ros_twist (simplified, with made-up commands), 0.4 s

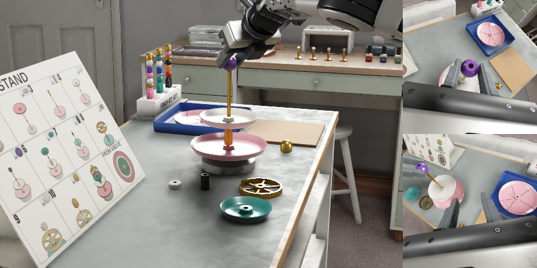R 505 -296 270, 64 42 -64, 55 -83 0, 42. L 555 -103 239, 50 -58 -64, -76 -66 0, 32. Base. Camera 352 1195 484, 19 -94 -30, -98 -20 0

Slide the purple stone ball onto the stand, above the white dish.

right_twist: {linear: {x: 0.000, y: 0.000, z: 0.000}, angular: {x: 0.00, y: 0.00, z: 0.00}}
right_gripper: {position: 0.042}
left_twist: {linear: {x: -0.002, y: 0.000, z: -0.109}, angular: {x: 0.00, y: 0.00, z: 0.00}}
left_gripper: {position: 0.022}
cmd_vel: {linear: {x: 0.000, y: 0.000}, angular: {z: 0.000}}
